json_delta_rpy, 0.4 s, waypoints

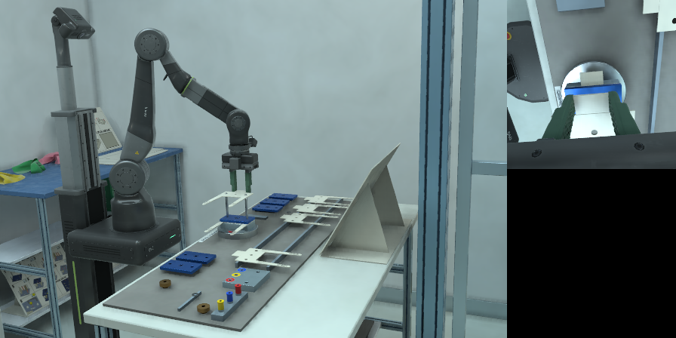R 421 105 142, 0 0 -100, 100 -1 0, 39. Base. Camera 1189 -1470 585, -41 89 -21, 91 41 -4

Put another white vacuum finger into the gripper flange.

{"arm": {"position": {"x": 0.7, "y": 0.5, "z": -64.6}, "rotation": {"roll": 0.1, "pitch": -0.1, "yaw": 0.1}, "grip": 0.01}, "base": {"forward": 0.1, "left": -0.1, "turn_left": 0.0}}
